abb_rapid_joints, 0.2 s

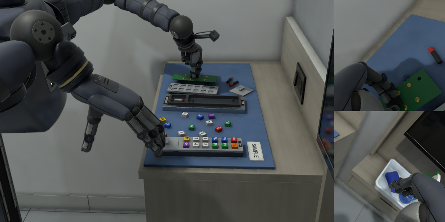R joints 102 104 -64 144 -85 86 -139, 319 -346 260, 0 0 -100, 100 0 0, 96, tips 15 -12 123, 21 106 124, 4 106 125, -13 107 122, -28 104 102. L joints 94 71 -110 110 52 -90 116, 487 450 49, 0 0 -100, -32 -95 0, 9, tips 15 -33 124, 24 -58 125, 6 -57 125, -10 -40 64, -21 -39 58. Torso joints 613. Base. Camera 403 -959 643, -1 89 -47, 100 0 -3
T_ROB_R: MoveAbsJ [101.6,104.3,-63.7,143.9,-85.1,86.1,-139.1], vmax, fine, tool0;
T_ROB_R: g_MoveTo 96.0;
T_ROB_R: Set_thumb [15.0,-12.0,123.1];
T_ROB_R: Set_index [21.1,105.7,124.2];
T_ROB_R: Set_middle [4.0,106.3,125.3];
T_ROB_R: Set_ring [-12.5,106.7,121.6];
T_ROB_R: Set_little [-28.1,104.4,102.2];
T_ROB_L: MoveAbsJ [94.1,70.7,-109.8,109.9,51.7,-89.6,116.1], vmax, fine, tool0;
T_ROB_L: g_MoveTo 9.3;
T_ROB_L: Set_thumb [15.2,-33.1,123.8];
T_ROB_L: Set_index [23.6,-57.7,125.2];
T_ROB_L: Set_middle [6.0,-57.0,124.7];
T_ROB_L: Set_ring [-9.6,-40.1,64.0];
T_ROB_L: Set_little [-21.3,-38.8,58.1];
Set_torso [613.4];
Set_base [0.0,0.0,0.0];

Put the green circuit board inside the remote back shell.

T_ROB_R: MoveAbsJ [101.6,104.0,-63.4,143.5,-84.9,86.4,-139.2], vmax, fine, tool0;
T_ROB_L: MoveAbsJ [95.7,63.7,-110.1,109.4,55.7,-94.9,122.5], vmax, fine, tool0;
T_ROB_L: g_MoveTo 0.0;
T_ROB_L: Set_thumb [17.1,-52.0,117.2];
T_ROB_L: Set_index [21.6,-48.7,122.2];
T_ROB_L: Set_middle [5.5,-48.8,121.0];
T_ROB_L: Set_ring [-9.5,-40.1,61.0];
T_ROB_L: Set_little [-20.3,-39.8,55.1];
Set_torso [610.8];
Set_base [-0.2,0.0,0.0];
